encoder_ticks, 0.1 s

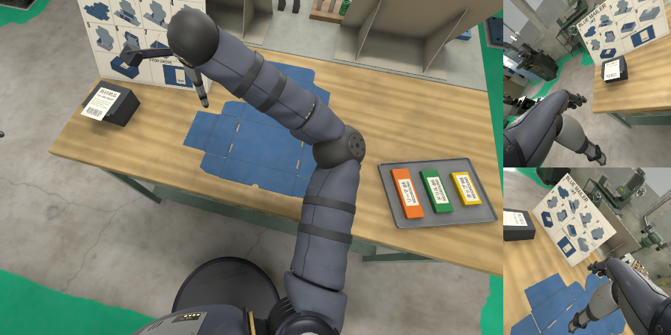R joints 100 30 -65 86 -114 99 -131, 612 -139 1097, 0 0 -100, 100 0 0, 96, tips 15 -12 123, 21 106 124, 4 106 125, -13 107 122, -28 104 102. L joints 90 63 -53 104 76 -97 34, 529 341 1078, 0 0 -100, -100 0 0, 96, tips 15 12 123, 21 -106 124, 4 -106 125, -13 -107 122, -28 -104 102. Torso joints 574. Base. Camera 195 -173 1527, 38 -8 -92, -21 -98 -1
3182,2391,1314,3031,748,3170,560,96,15,-12,123,21,106,124,4,106,125,-13,107,122,-28,104,102,3074,2770,1448,3228,2910,945,2438,96,15,12,123,21,-106,124,4,-106,125,-13,-107,122,-28,-104,102,574,0,0,2048

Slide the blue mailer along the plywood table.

3182,2391,1314,3033,748,3170,561,96,15,-12,123,21,106,124,4,106,125,-13,107,122,-28,104,102,3075,2770,1449,3229,2909,944,2438,96,15,12,123,21,-106,124,4,-106,125,-13,-107,122,-28,-104,102,574,0,0,1969
